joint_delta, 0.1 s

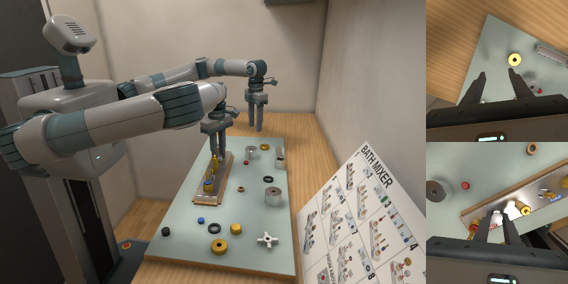R joints 104 -6 -99 92 -77 79 -52, 487 175 74, 0 0 -100, -53 -84 0, 29. L joints 105 59 -99 96 98 -93 72, 606 417 114, 0 0 -100, 57 -82 0, 60. Torso joints 599. Base. Camera 713 -698 556, -25 87 -42, 97 25 -5

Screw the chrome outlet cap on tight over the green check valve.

R525497472502525466877492 B500500500
